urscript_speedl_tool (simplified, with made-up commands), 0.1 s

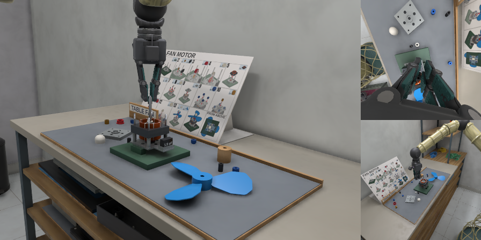R -81 160 880, 0 100 0, 96 0 27, 11. Camera 326, 1 26 97, 100 -3 0

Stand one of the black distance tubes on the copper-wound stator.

speedl(in_tool([-0.004, 0.003, 0.007, 0.00, 0.00, 0.00]), a=5)
rq_move(237)
